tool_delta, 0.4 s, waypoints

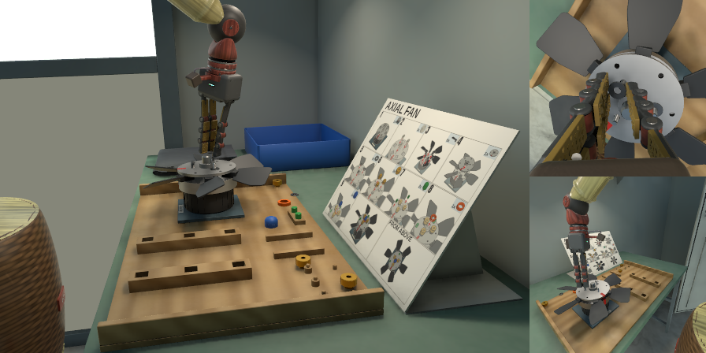R -130 226 1061, -18 97 13, 77 23 -60, 20. Base. Camera 387, -1 28 96, 100 3 0

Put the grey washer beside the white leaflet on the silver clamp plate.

R498503506500500500499 B500500500
